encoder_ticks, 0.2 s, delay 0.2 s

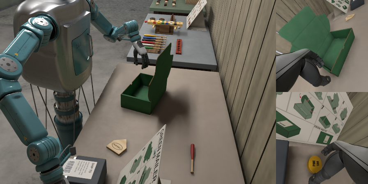R joints 70 84 -103 61 86 -20 32, 393 -734 49, 0 0 -100, 75 -67 1, 85, tips 15 -4 125, 21 96 126, 4 97 125. L joints 25 40 -26 132 42 -84 14, 410 172 131, -1 1 -100, -82 57 1, 40, tips 15 -19 124, 21 -75 126, 4 -74 125. Torso joints 308. Base. Camera 669 -1133 777, -17 83 -53, 98 22 3
2849,3006,881,2740,3029,1822,2409,85,15,-4,125,21,96,126,4,97,125,2327,2507,1750,3552,2525,1094,2212,40,15,-19,124,21,-75,126,4,-74,125,308,0,0,2048

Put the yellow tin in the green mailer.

2839,2945,793,2665,3150,1896,2351,73,15,1,125,21,90,126,5,89,125,2327,2507,1749,3555,2524,1092,2214,40,15,-19,124,22,-75,125,4,-74,125,308,0,0,2048
